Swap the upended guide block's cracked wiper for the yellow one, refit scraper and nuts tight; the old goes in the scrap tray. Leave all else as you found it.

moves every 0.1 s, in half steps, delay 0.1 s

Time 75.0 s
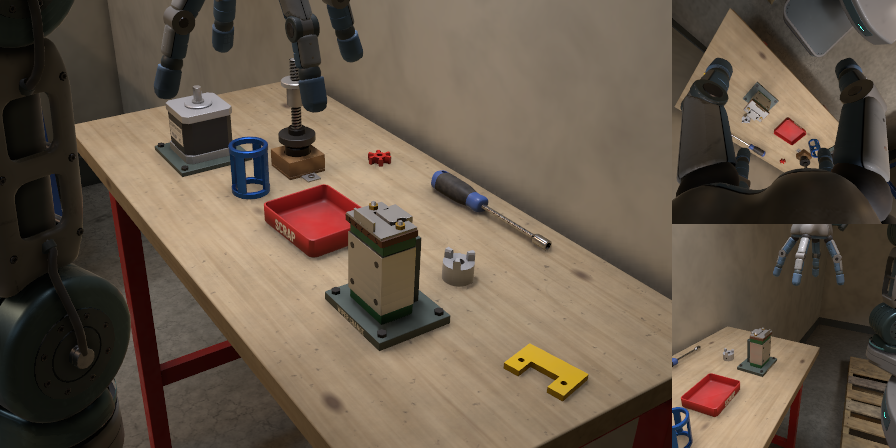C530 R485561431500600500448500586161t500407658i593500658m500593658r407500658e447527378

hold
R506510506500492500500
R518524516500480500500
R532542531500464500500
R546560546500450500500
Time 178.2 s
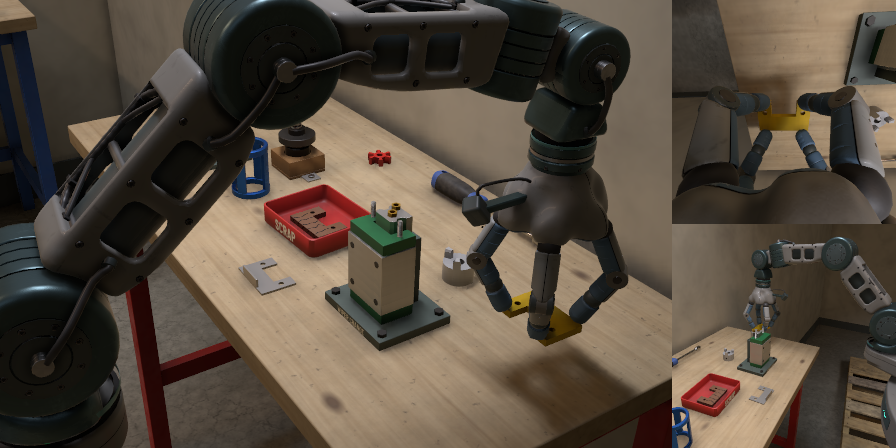C530 R551617426501600500544500590057t500462657i538500657m500538657r462500657e485544397

R452406531499606502500
R451426531501608503500
R452452531502608501500
R452478531500608500500e465480510
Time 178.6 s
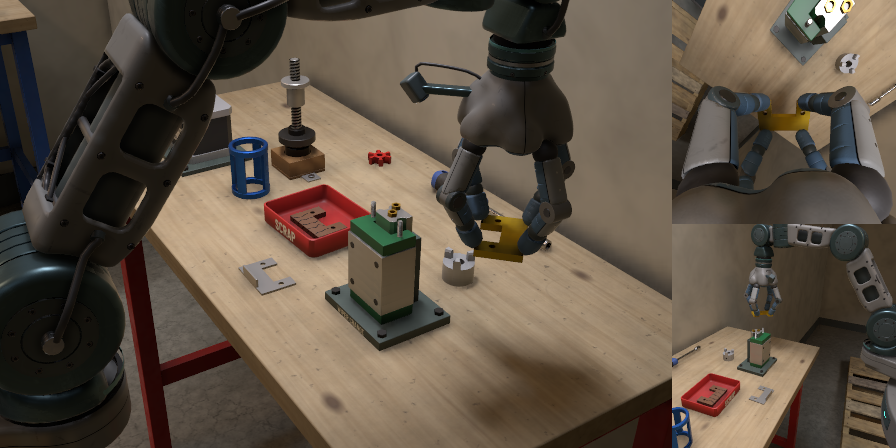C530 R542602432500600500592500540057t500462657i538500657m500538657r462500657e478539399

R452492531499608502500e467482513
R453498529499608502500e464482514
R452498531500608500500
R452498531500608500500
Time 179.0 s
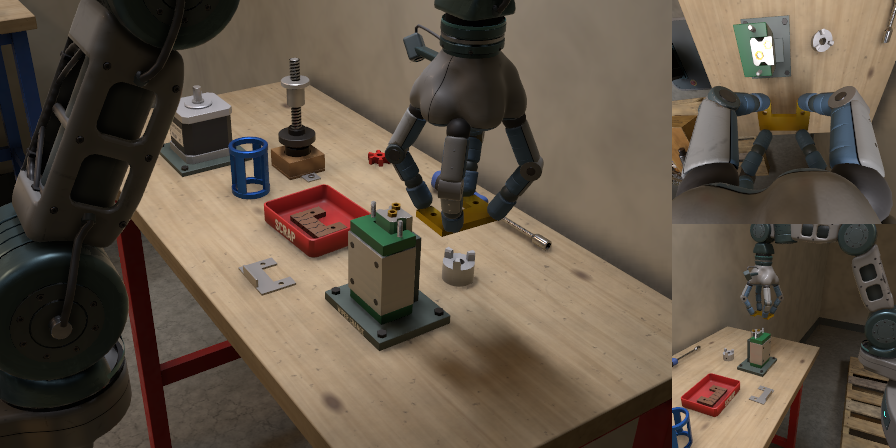C530 R531600438500600500592500461057t500462657i538500657m500538657r462500657e470534402

R452498531500608500500
R452498531500606500500
R453498529500606500500
R453500529502606501500
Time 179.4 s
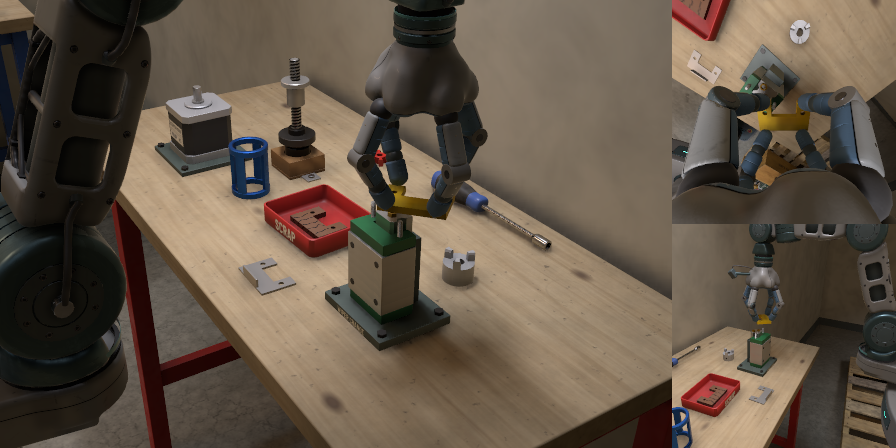C530 R521599445500600500536500407057t500462657i538500657m500538657r462500657e461531406

R461508525500588500500
R474522517500560500500
R487524508500534500500
R495512503
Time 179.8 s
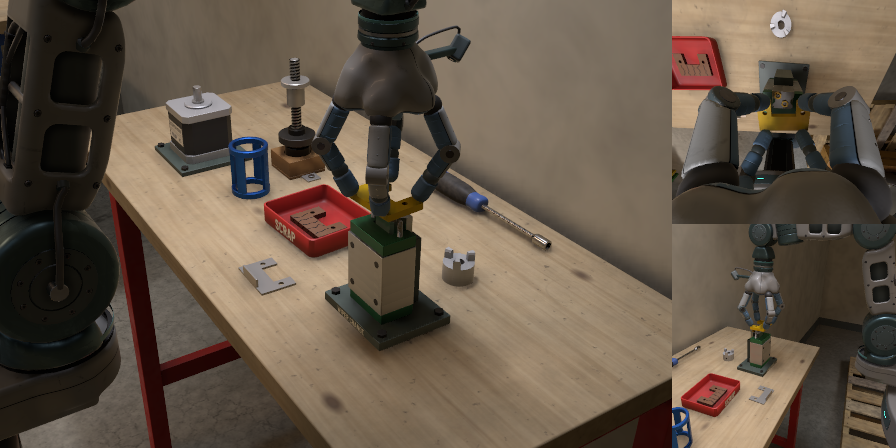C530 R514603450500600500480500402057t500462657i538500657m500538657r462500657e454529409

hold
R500500500500500500500
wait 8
R500502500
R500506500
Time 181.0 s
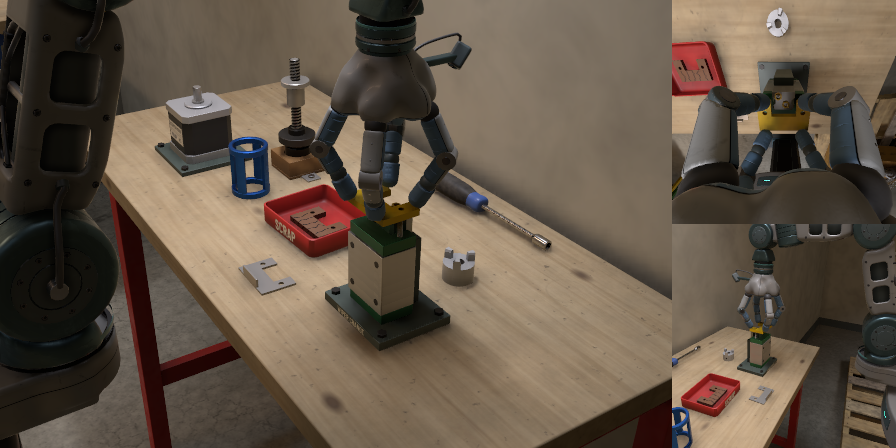C530 R513603450500600500477500403057t500462657i538500657m500538657r462500657e454529410

R498508499
R498508499
R500508500
R500510500
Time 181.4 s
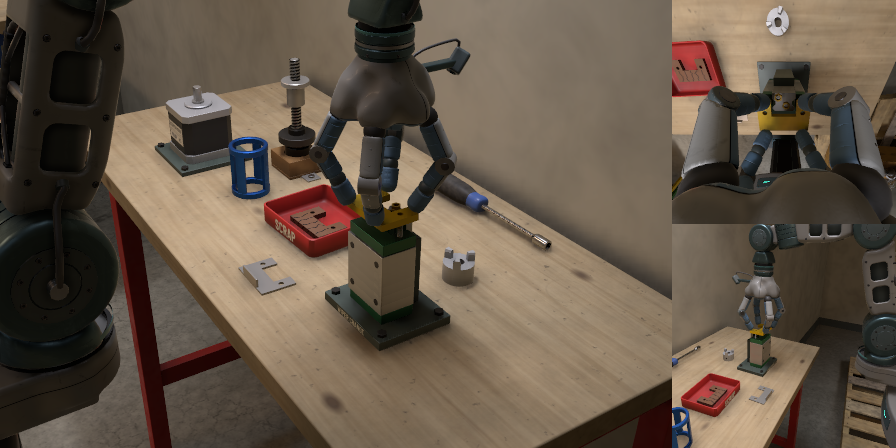C530 R513605450500600500477500403057t500462657i538500657m500538657r462500657e454529410

R500512500
R500510500
R500510500
R500510500
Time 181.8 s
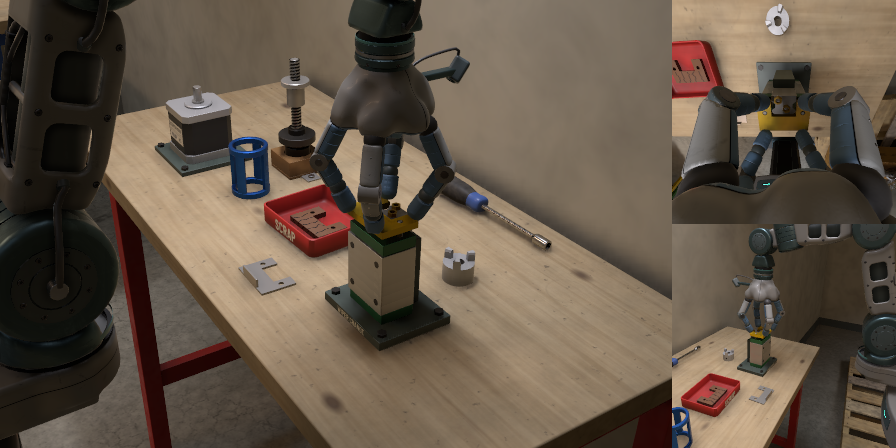C530 R513607450500600500477500403057t500462657i538500657m500538657r462500657e454529410

R500510500
R500510500
R500508500
hold
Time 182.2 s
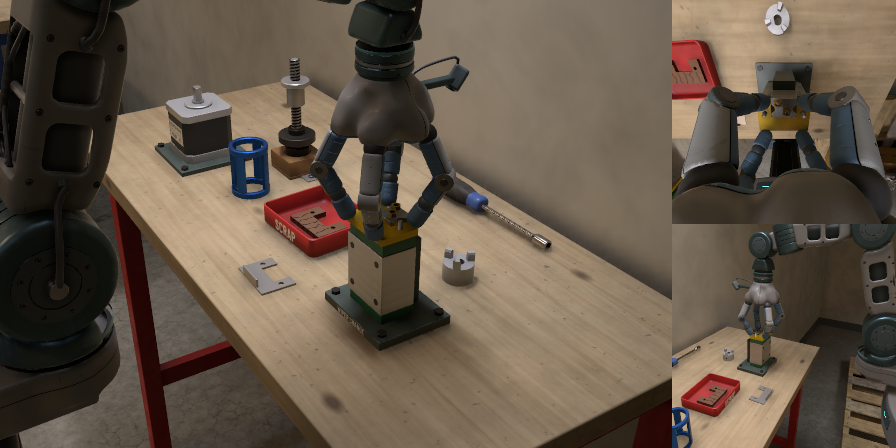C530 R513610450500600500477500403057t500462657i538500657m500538657r462500657e455529410

hold
Rr519500493
Rt500507498i488500496m500488496r512500496
Rt500497500i501500499m500501499r499500499
Rt500489501i510500501m500511501r490500501
Rt500488501i512500501m500513501r488500501
Rt500490501i512500501r488500501
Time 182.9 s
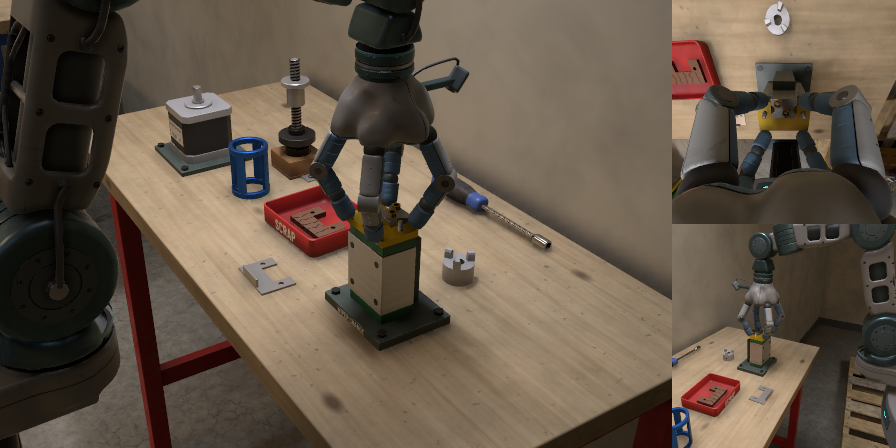C530 R513610450500600500477500403072t500454657i544500657m500545657r456500657e455529410

Rt500496500i506500500m500505500r494500500
Rt500499500i502500500r498500500
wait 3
R500496500
R500490500
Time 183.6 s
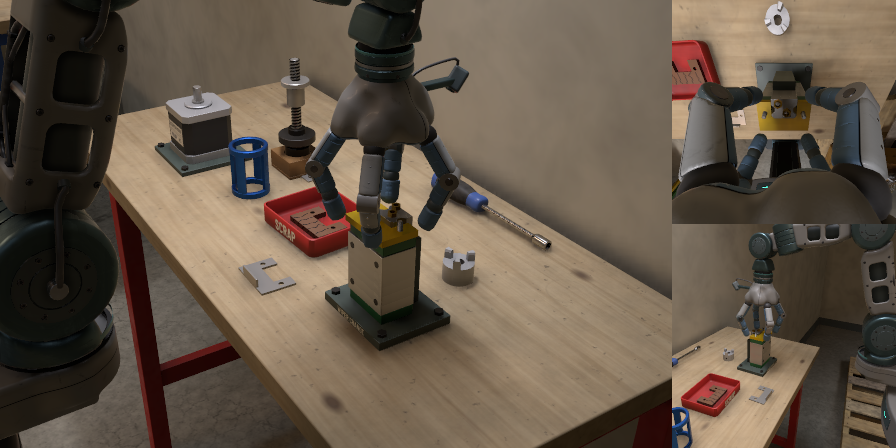C530 R513610450500600500477500403081t500450658i550500657m500550657r450500657e455529410

R500484500
R500478500
R496468501
R486462504t500506500i494500500m500494500r506500500
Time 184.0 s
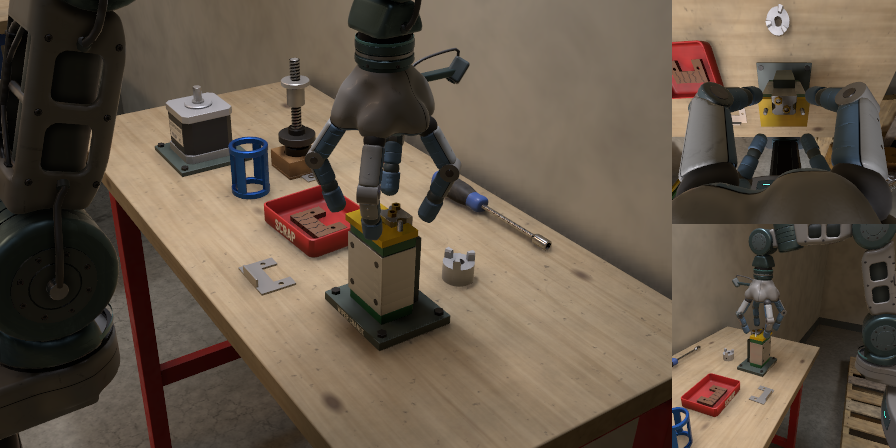C530 R513606450500600500477500403081t500450658i550500657m500550657r450500657e453529410

R454470519t500512500i488500500m500488500r512500500
R424482535t500512500i488500500r512500500
R405492541t500512500i488500500m500488500r512500500
R401500542t500512500i488500500m500488500r512500500
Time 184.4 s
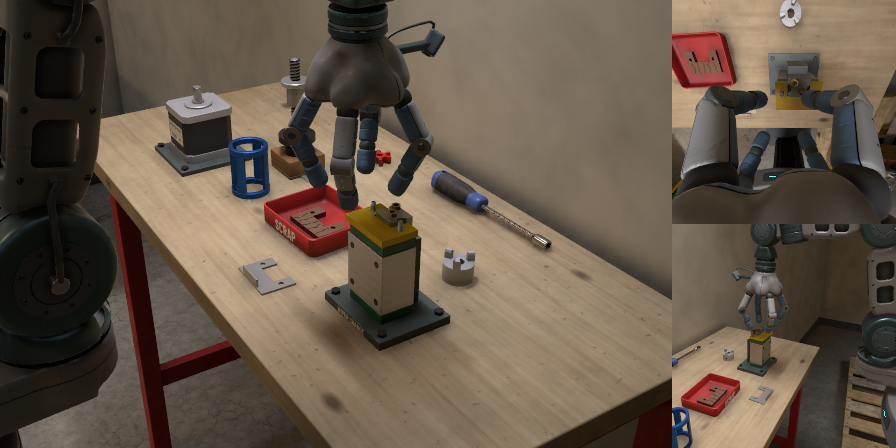C530 R504600454500600500477500403062t500460658i541500657m500541657r459500657e447528410

R406518540t500512500i488500500m500488500r512500500e456496494
R413540538t500511500i488500500m500488500r512500500
R433568527t500506500i495500500m500495500r505500500
R452588520t500504500i495500500m500495500r505500500
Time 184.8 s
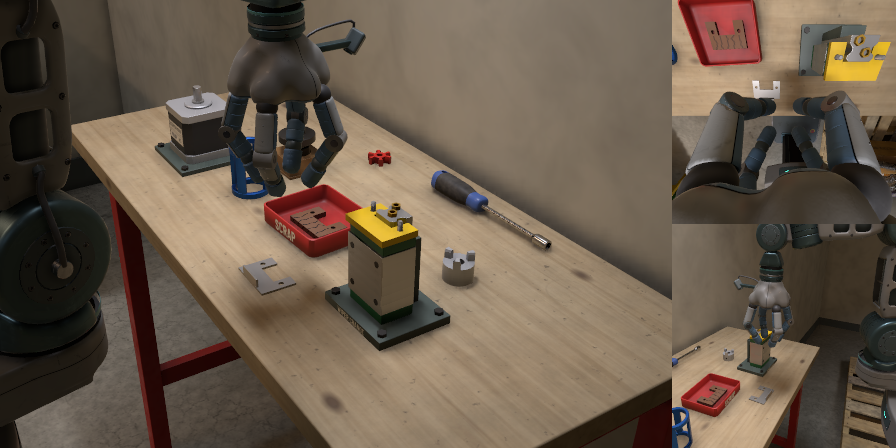C530 R484604462501600500477500403035t500474658i528500657m500528657r472500657e436526409

R466598515t500503499i496500499m500496499r504500499
R473594512t500507497i489500496m500489496r511500496
R481576509t500500499i499500500m500499500r501500500
R488552505t500498501i501500501
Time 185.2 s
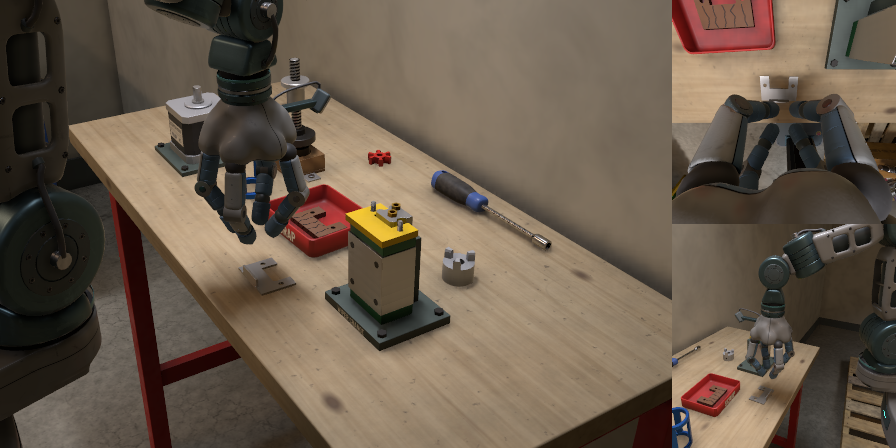C530 R475625466500600500477500403023t500479657i522500657m500521656r479500657e436527415

R496526501
hold
R501500498
hold
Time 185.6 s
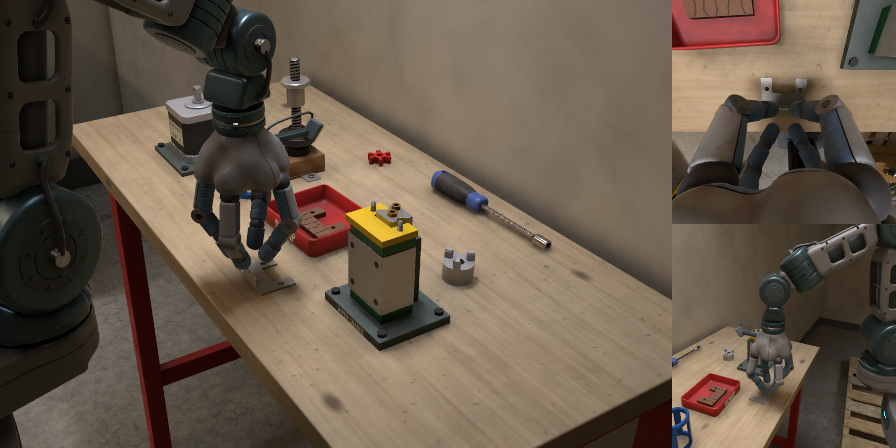C530 R473632467500600500477500403026t500477658i522500657m500522657r478500657e438527417

R501500498500502500500
hold
hold
R501518503500502500500
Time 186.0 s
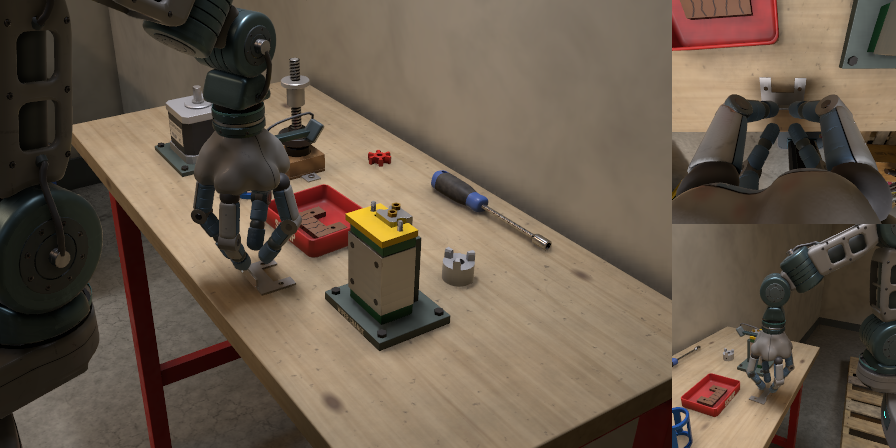C530 R473632466500600500476500403026t500477658i522500657m500522657r478500657e438527417

R501534504500504500500
R501536504
R500526500
R500516500
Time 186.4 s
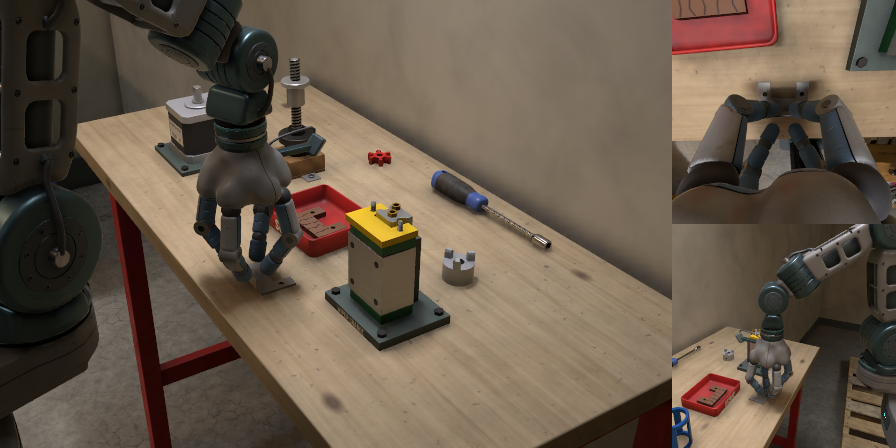C530 R474637467500600500474500403026t500477658i522500657m500522657r478500657e440528421

R500508500
hold
hold
Rt500506500i495500500m500496500r504500500
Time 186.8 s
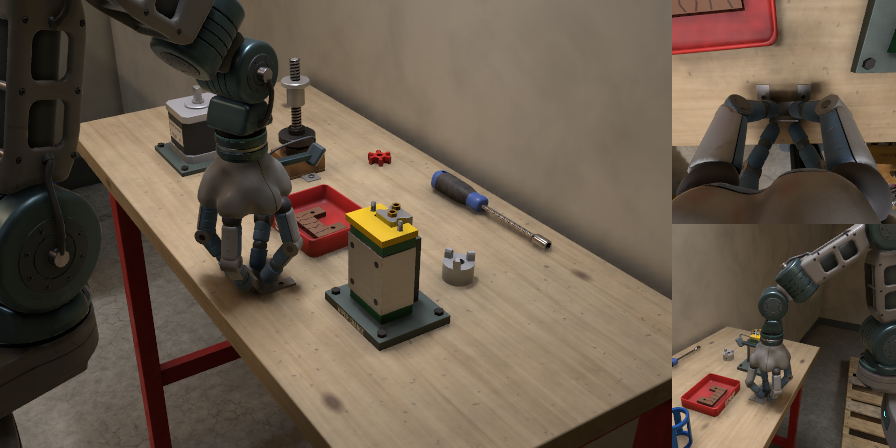C530 R473640467500600500474500403026t500477658i522500657m500522657r478500657e441529422

hold
Rt500506500i495500500m500496500r504500500
Rt500506500i495500500m500496500r504500500
Rt500506500i495500500m500496500r504500500
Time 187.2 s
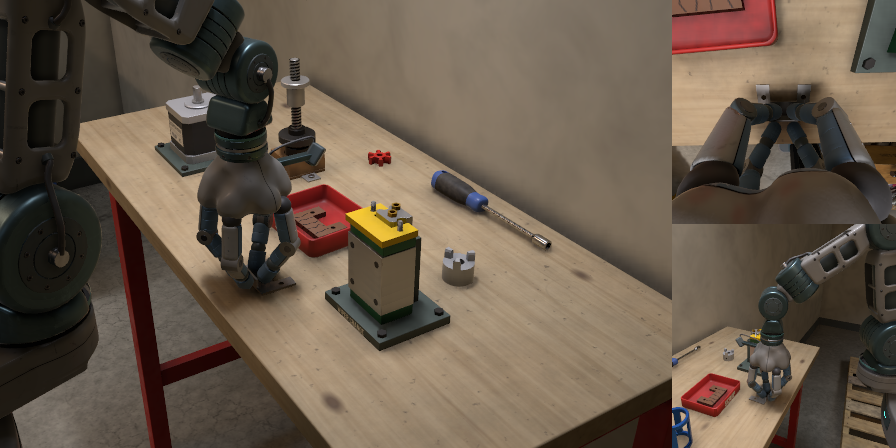C530 R473640467500600500474500403015t500484658i517500658m500518657r482500657e440529422

Rt500506500i495500500m500496500r504500500
Rt500506499i495500500m500496500r505500500
Rt500501499i495500500m500495500r499500500
Rt500502499i499500500m500499500r501500500
Rt500509495i488500493m500489494r512500494
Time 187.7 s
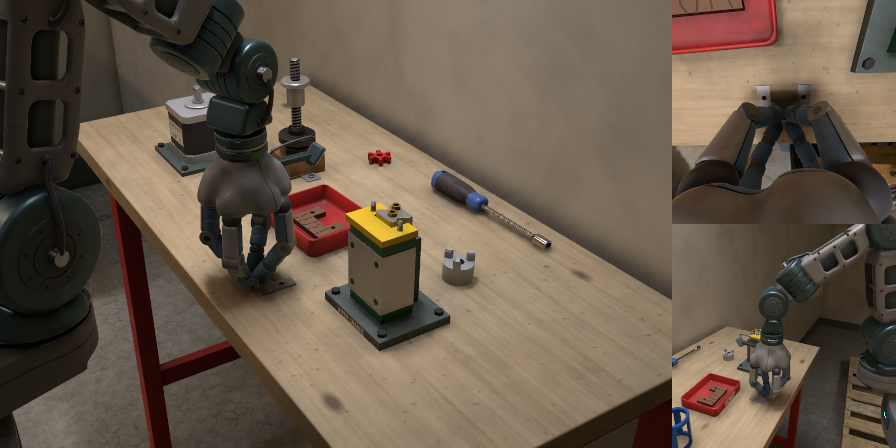C530 R474639467500600500474500403008t500488658i513500658m500515658r484500658e440529422

Rt500517491i478500486m500479487r523500487
Rt500521487i471500479m500472480r530500480
Rm500473482r528500482
Ri473500481m500474483r527500482
Rm500475483
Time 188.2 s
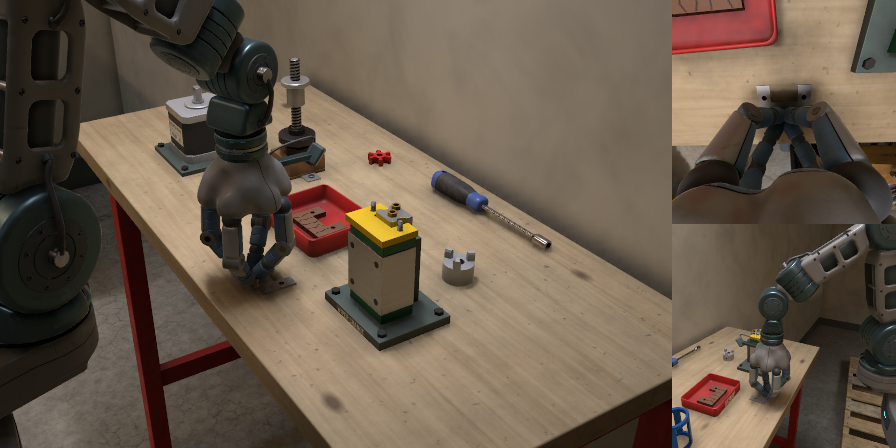C530 R473640467500600500474500403003t500490657i510500657m500512656r487500656e441529422

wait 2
R500496500
R500492500
R500484500
R500476500
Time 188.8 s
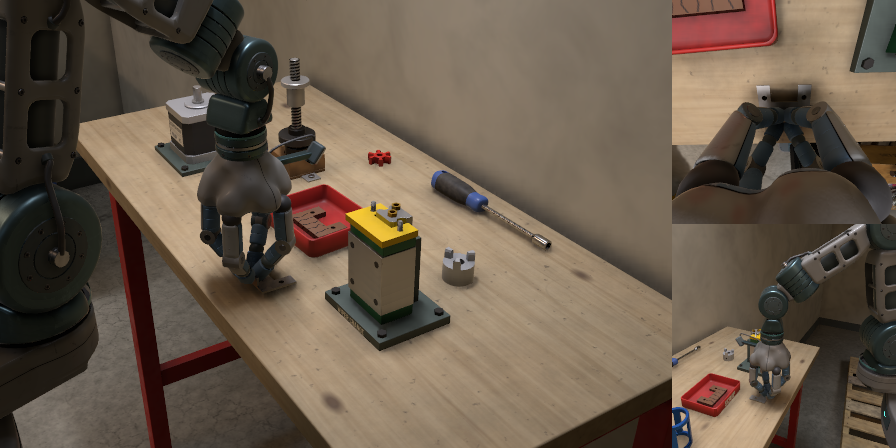C530 R473638467500600500474500403003t500490657i510500657m500512656r487500656e440528421

R501466498
R503454497
R510430495
R518410489
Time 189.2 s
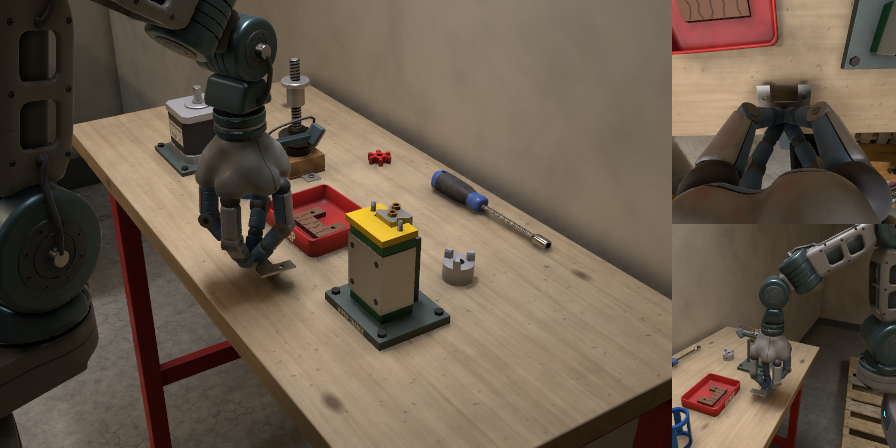C530 R474632467500600500475500403003t500490657i510500657m500512656r487500656e438527418

R526400485
R533400481
R546408475e512498474
R561424465
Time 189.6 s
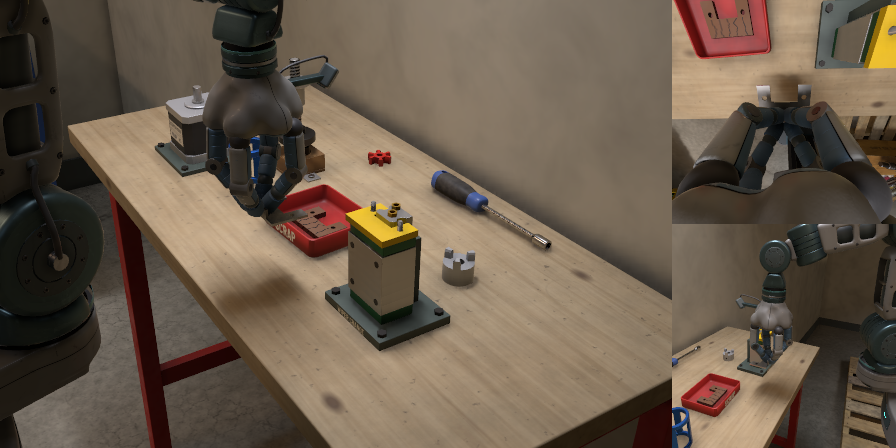C530 R479611464500600501475501403003t500490657i510500657m500512656r487500656e434526410

R580454454499498502500
R590480448
R592496447500498500500i473499481r526499482
R585504451i473499481r526499482
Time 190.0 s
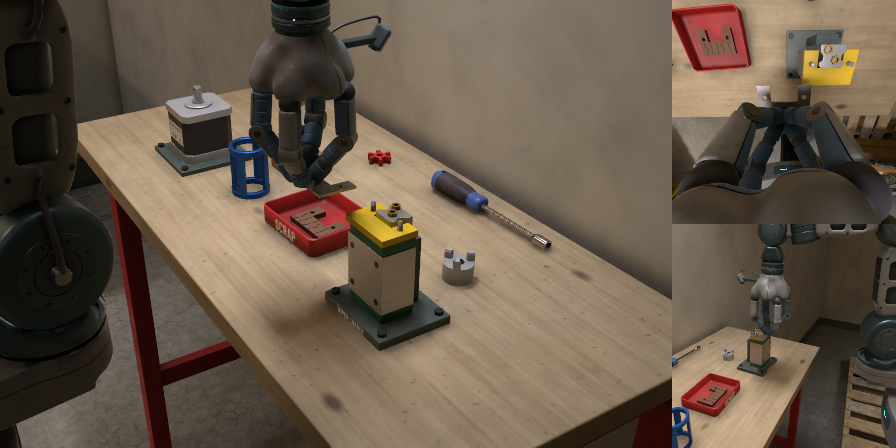C530 R495600455500600500476500403003t500490657i510500657m500512656r487500656e441527407

R559514464i473499481r526499482
R533524481i473499481r526499482
R514518494i473499481r526498482
Ri473498481r526498482
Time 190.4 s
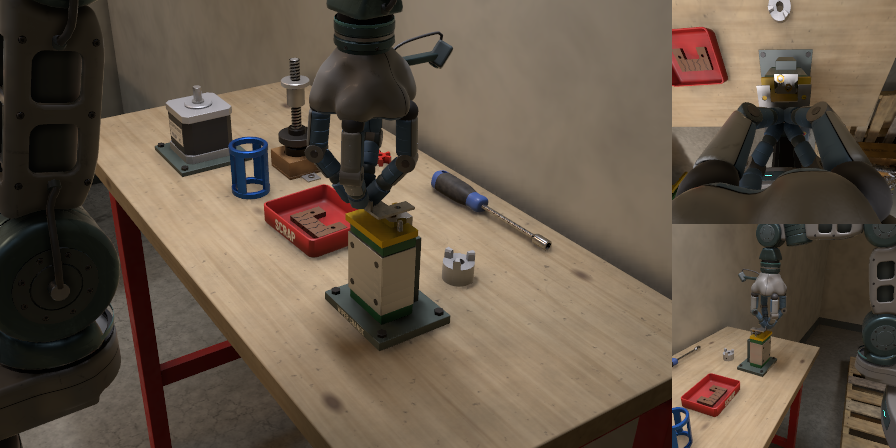C530 R508603447499600500476500403003t500490657i510500657m500512656r488500656e449528407

Ri473498481m500475484r526498483
Ri473498481r526498483
R498500499500498500500i473498481r526498483
Ri473498481r526498483
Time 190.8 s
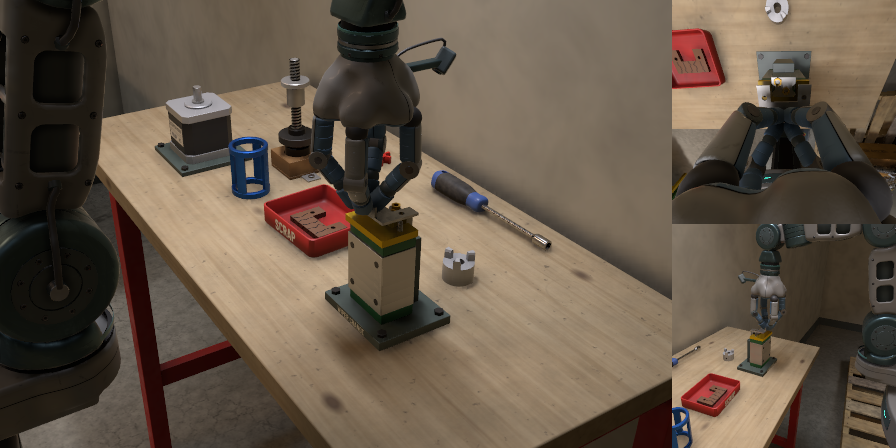C530 R509604447500600500476500403003t500490657i510500657m500512656r488500656e450528407

R500498500i473498481r526498483
Ri473498481r526498483
Ri473498481r526498483
Ri473498481r526498483
Ri473498481r526498483
R500500500i473498481r526498483
Ri473498481r526498483
R500502500500502500500i473498481r526498483
R499502502500504500500i473498481r526498483
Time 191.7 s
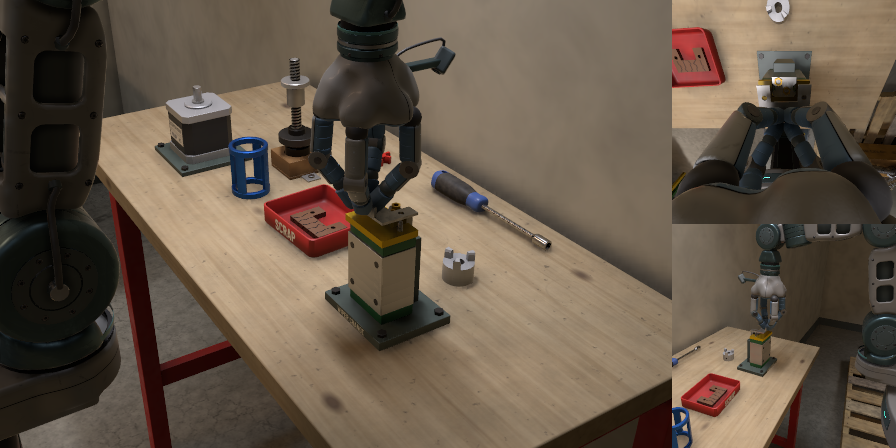C530 R509604447500600500477500403003t500490657i510500657m500512656r488500656e450528407

R499504502i473498481r526498483
R500504500i473498481r526498483
R500506500i473497481r526497483
R500508500i473497481r526497483
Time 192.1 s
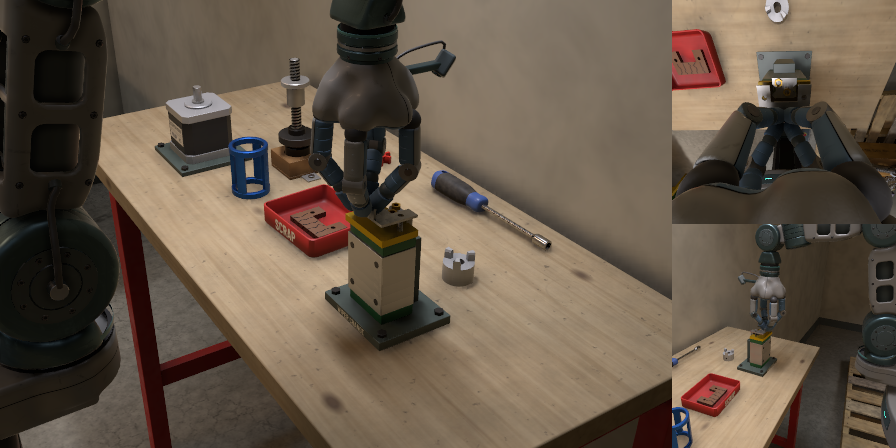C530 R509605447500600500475500403003t500490657i510500657m500512656r488500656e450528407

R498510499i473497481r526497483
R498508499i473497481r526497483
R500508500i473497481r526497483
R500508500i473497481r526497483
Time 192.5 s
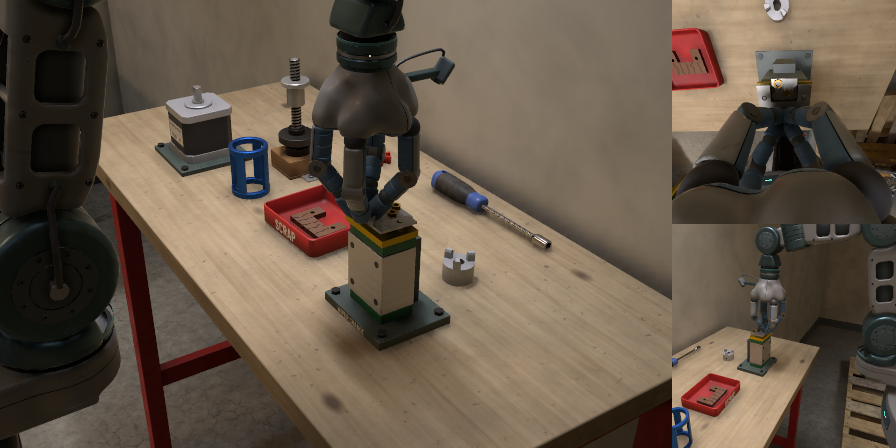C530 R508607447500600500475500403003t500490657i510500657m500512656r488500656e450528407

R501508498i473497481r526497483
R501508498i473497481r526497483
Ri473497481r526497483
Ri473497480r526497482
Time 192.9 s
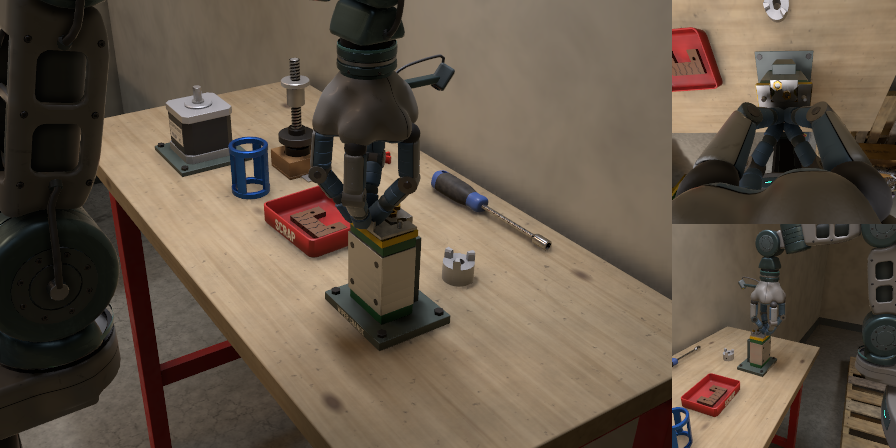C530 R509608447500600500475500403003t500490657i510500657m500512656r488500656e450528407

Ri473497481r526497483
Ri473497481r526497483
Rt500514491i479498486m500481488r520498487
Rt500505497i492499496m500493496r507499496
Rt500499500i501500500m500501500r499500500
Rt500497500i503500500m500503500r497500500
Rt500495500i505500500m500505500r495500500
Rt500492500i507500500m500507500r493500500
Rt500491500i508500500m500508500r492500500
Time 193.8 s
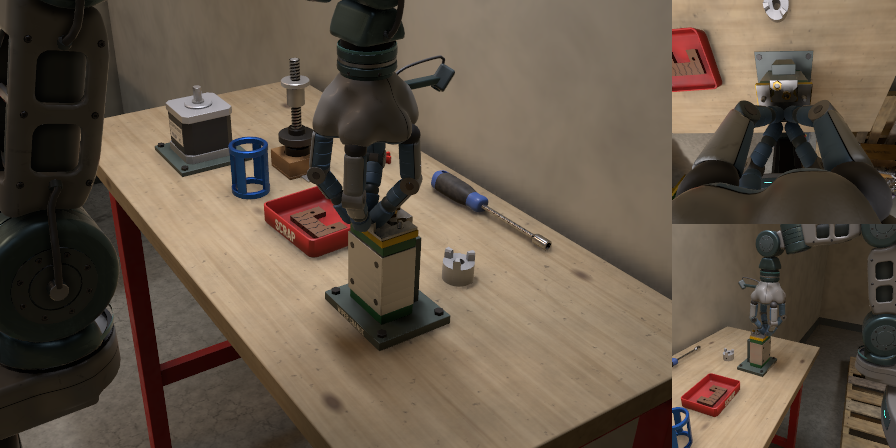C530 R509608447500600500475500403010t500487657i514500657m500515657r484500657e450528407

Rt500492500i507500500m500503500r497500500
Ri506500501m500500501r501500501
Rt500503499i495500498m500495498r506500498
Rt500512496i483500493m500485493r515500493
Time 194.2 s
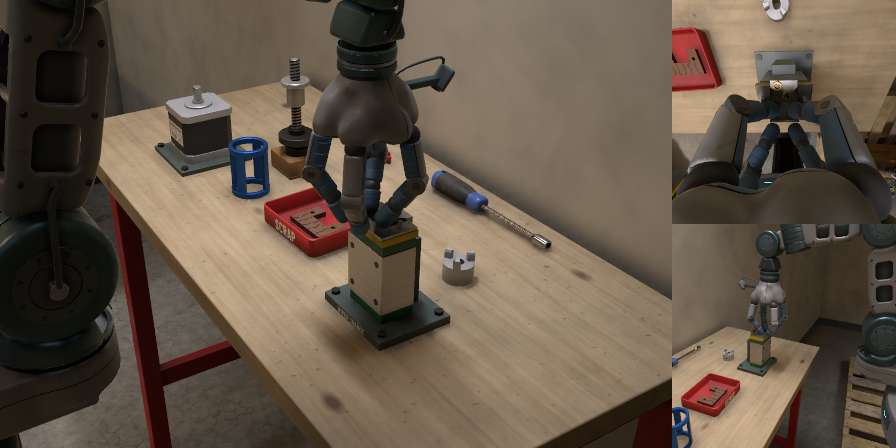C530 R509608447500600500475500403024t500478657i521500657m500521657r479500657e450528407

R500496500t500519491i473500486m500476486r523500486
R500490500t500517491i474500485m500477486r523500486
R499484502t500509495i484500490m500486491r514500491
R499482502498496499500t500505498i489500494m500491495r509500495
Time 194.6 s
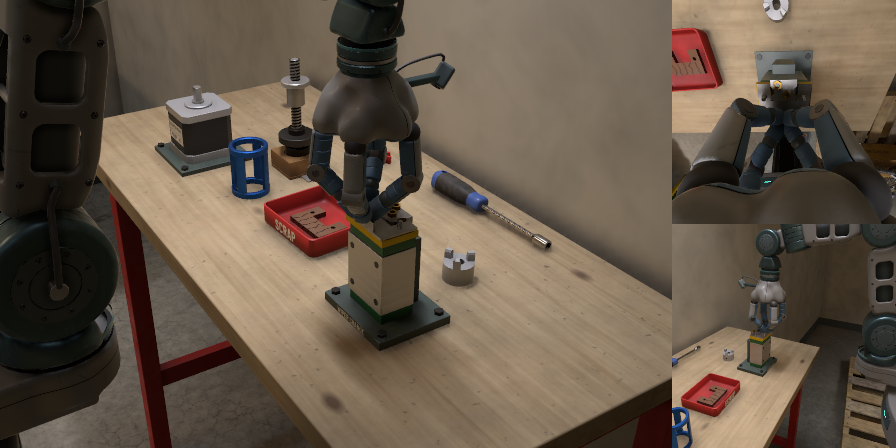C530 R509607447500600500475500403001t500490652i508500652m500510652r491500652e450528407

R502484501498480499500t500503499i492500496m500494497r506500497
R502490501500456500500t500491505i511500505m500510506r490500506
R504496501500428500500
R506496502500408500500
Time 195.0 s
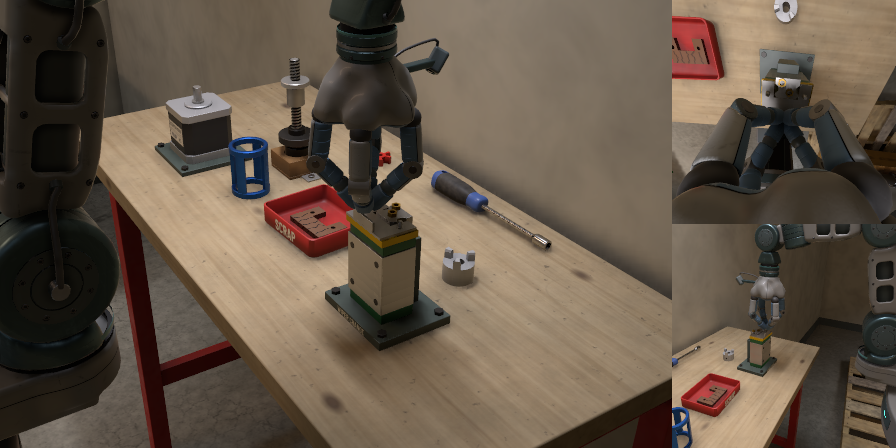C530 R509604447500600500492500400005t500488654i510500654m500512653r489500653e450528407

R506494502500398500500
R508494500500394500500
R508494502500394500500
R505494504499394502500
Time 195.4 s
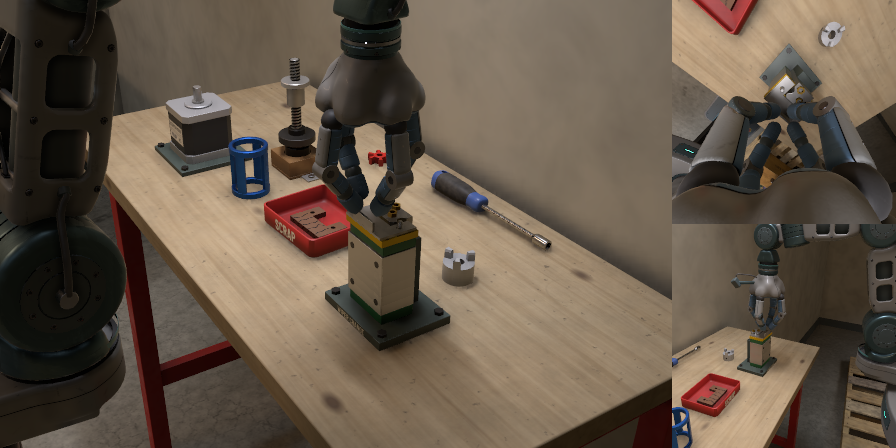C530 R510603448500600500561500420020t500481658i519500657m500519657r481500657e453528405

R506494502499392502500
R508494502500392500500e517504485
R506494502502394501500
R506494502500400500500
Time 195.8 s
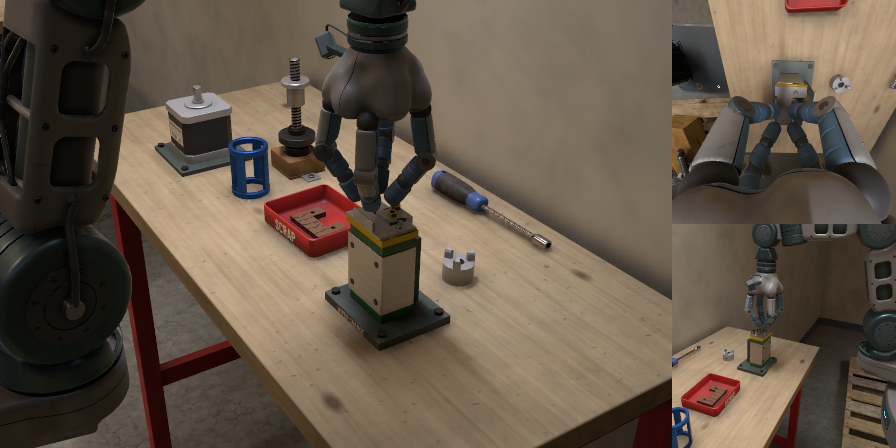C530 R512602449500600500599500488020t500480658i519500657m500519658r481500658e456529403

R503496503500418500500
R501496503500442500500
R503498499500470500500
R503500499500490500500
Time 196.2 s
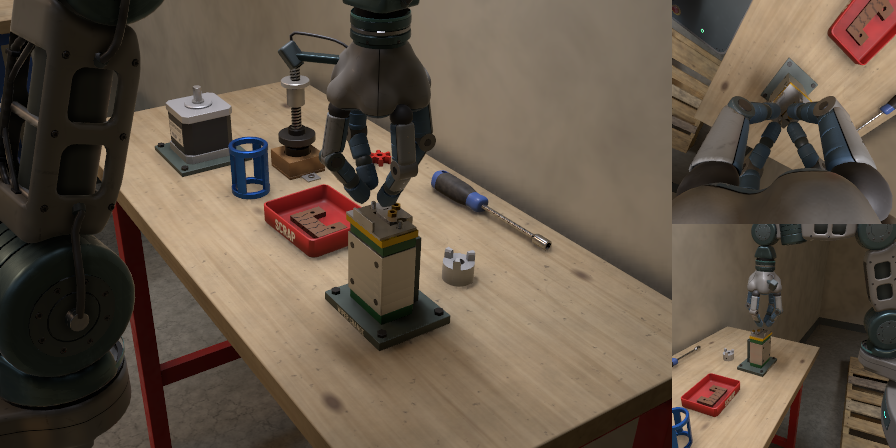C530 R512601449500600500587500550020t500480658i519500657m500519658r481500658e458530401

hold
hold
Ri501500501r499500500
Rt500489504i515500505m500511504r484500505
Rt500466507i543500507m500535507r449500506
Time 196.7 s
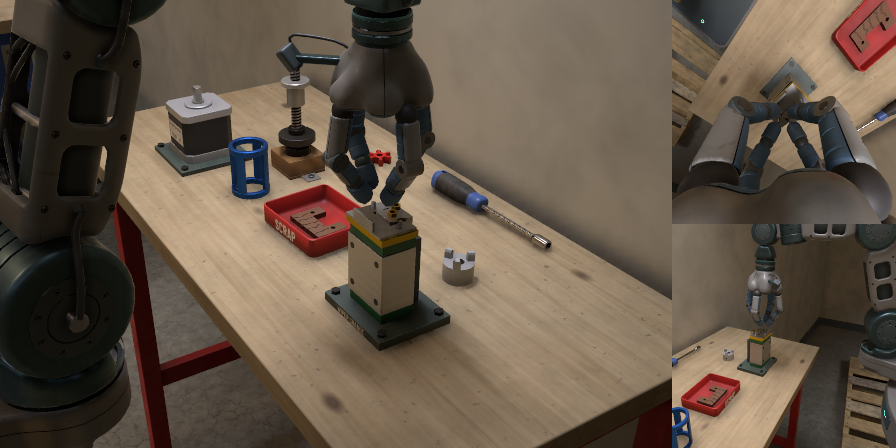C530 R513601449500600500586500552020t500480658i520500658m500519658r480500658e458530401

Rt500443504i582500494m500556504r425500498
Rt500440497i582500484m500557499r413500478
Rt500458493i561500480m500547493
Rt500478494i535500480
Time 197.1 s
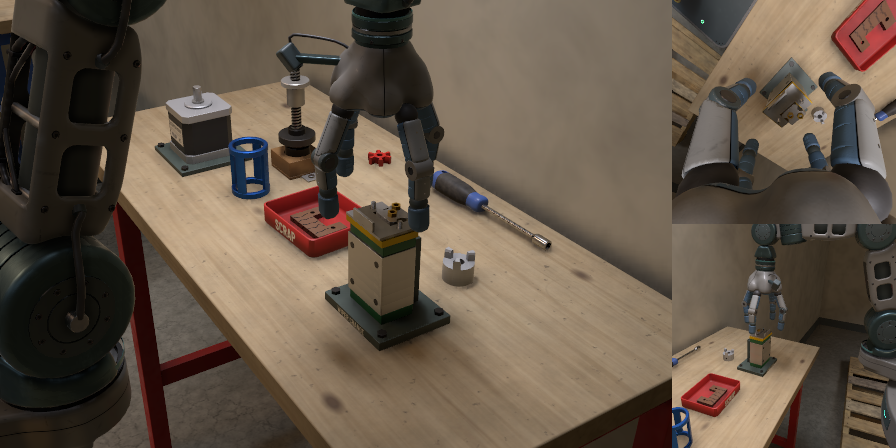C530 R512601449500600500586500552119t500428664i587500660m500566664r414500660e458530401

Rt500492497i519500486r485500489
Ri509500492r493500494
R500500500500498500500t500505499i505500495m500495499
R500500500500490500500t500512500i502500498m500488500
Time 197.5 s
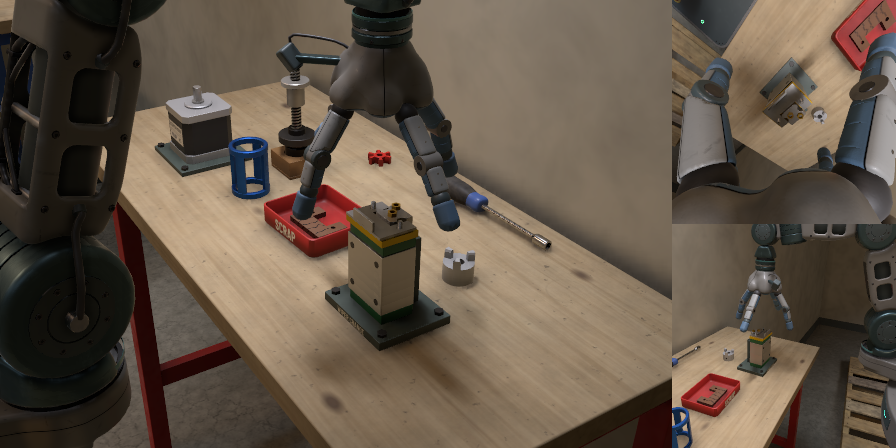C530 R513601449500600500586500552161t500406658i622500640m500593658r378500640e458530401

R502500501500478500500t500512500r499500499
R502500501500464500500t500512500m500489500
R504500501500452500500t500511500m500489500
R504500501500442500500t500511500m500489500
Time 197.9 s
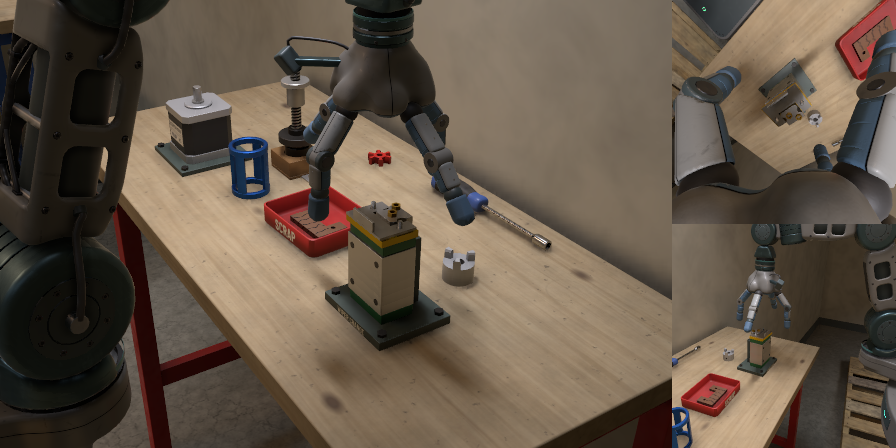C530 R513601449500600500576500565142t500420658i624500638m500581658r377500638e459530401

R504500501500436500500t500511500m500489500
R503500503500434500500t500511500m500489500
R504502501500434500500t500511500m500489500
R504502501500434500500t500511500m500489500
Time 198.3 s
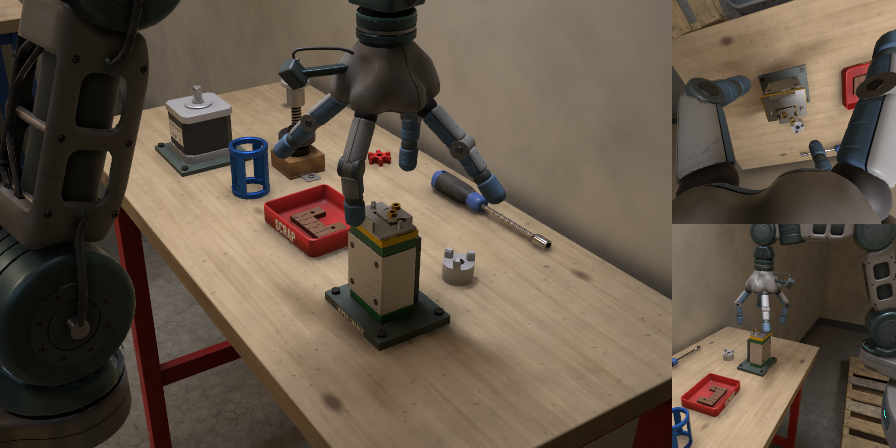C530 R514601449500600500539500592116t500434658i624500638m500568658r376500638e461530401

R504500501500434500500t500512500m500489500
R503500503500434500500t500512500m500489500
R504502501500432500500t500512496m500488499
R504502501500432500500t500512486m500488496
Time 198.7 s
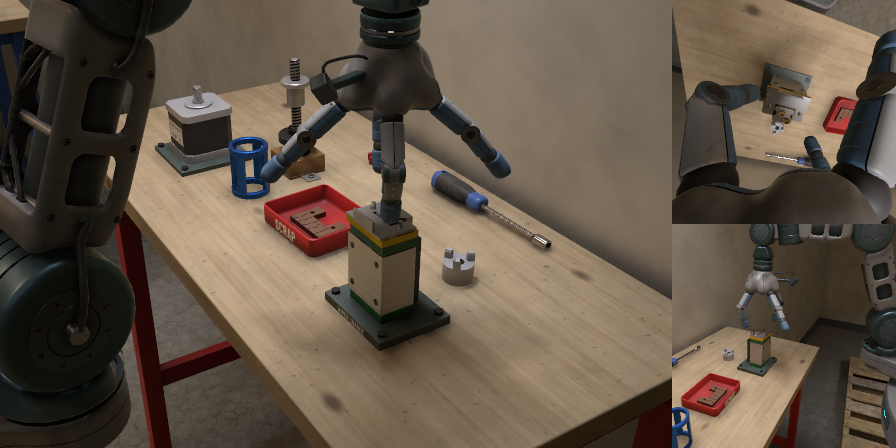C530 R515601450500600500483500599086t500450658i624500638m500554658r376500638e463532400

R504500501500434500500t500511479m500488486
R503500503500434500500t500512475m500489481
R503502503501434498500t500511482m500487474
R504502501501434498500t500511490m500489480
